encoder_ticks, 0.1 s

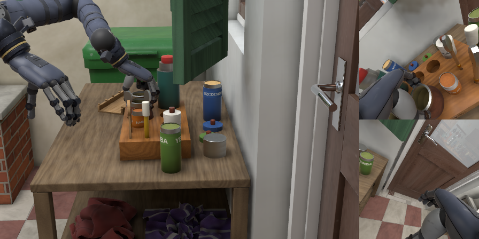R joints 106 57 -92 124 70 -80 69, 500 -200 972, 0 0 -100, 100 -1 0, 87, tips 16 -4 125, 21 97 125, 4 98 125, -12 98 121, -28 98 106. L joints 100 68 -112 124 47 -70 83, 503 309 835, 0 2 -100, -95 -30 -1, 50, tips 15 -10 125, 24 -74 125, 6 -75 125, -10 -42 56, -22 -41 51. Torso joints 582. Base. Camera 1026 -1064 1321, -26 90 -35, 96 28 -1
3259,2700,999,3458,2841,1134,2833,87,16,-4,125,21,97,125,4,98,125,-12,98,121,-28,98,106,3182,2825,774,3455,2586,1251,2997,50,15,-10,125,24,-74,125,6,-75,125,-10,-42,56,-22,-41,51,582,0,0,2048

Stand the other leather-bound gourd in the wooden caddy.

3258,2700,998,3459,2839,1135,2834,87,15,-5,125,21,97,125,4,99,125,-12,98,121,-28,98,105,3190,2820,750,3452,2576,1263,3010,35,17,-33,122,23,-62,123,6,-65,123,-10,-42,57,-21,-41,52,584,0,0,2048
